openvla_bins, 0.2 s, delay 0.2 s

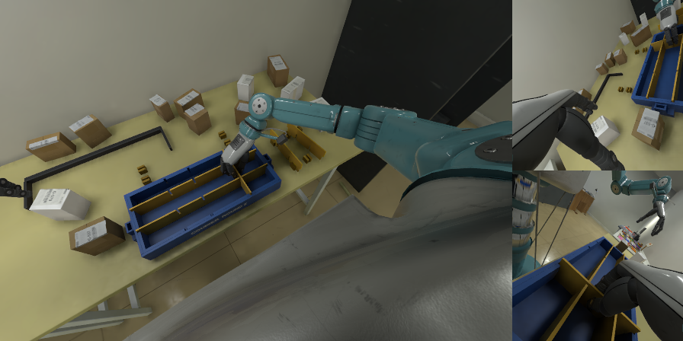R -62 7 655, -4 61 79, -82 44 -38, 0, tips 17 40 125, 21 54 126, 5 54 125. L -482 97 397, 0 53 85, 2 85 -53, 96, tips 15 12 123, 21 -106 124, 4 -106 125. Base. Head -31 58. Camera 604, 0 -53 -85

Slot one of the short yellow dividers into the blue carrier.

128 130 130 128 128 128 0 128 128 128 128 128 128 128 128 128 128 128 128 128 128 128 255 128 128 128 128 128 128 128 128 128 128 128 128 128 128
